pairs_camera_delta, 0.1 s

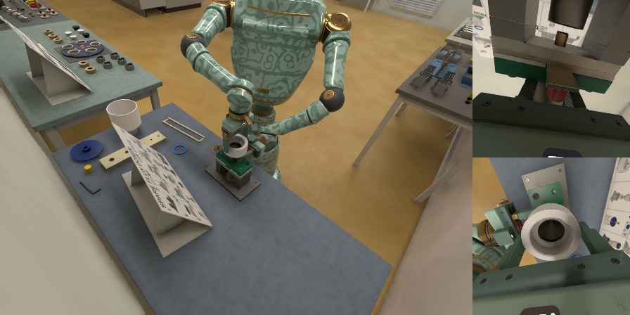R -1 -54 854, -8 69 72, -70 48 -53, 91. L -4 -5 912, -70 48 -52, 71 55 -45, 39. Base. Camera 792, 7 -68 -73

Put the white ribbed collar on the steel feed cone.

R: position x=+0 y=+1 z=+3 rotation rx=-2.2 ry=+19.8 rz=+20.4 grip=-10 | L: position x=+0 y=-1 z=-2 rotation rx=+0.1 ry=-0.4 rz=+0.1 grip=-10 | base forward=+0 left=+0 turn_left=+0.0
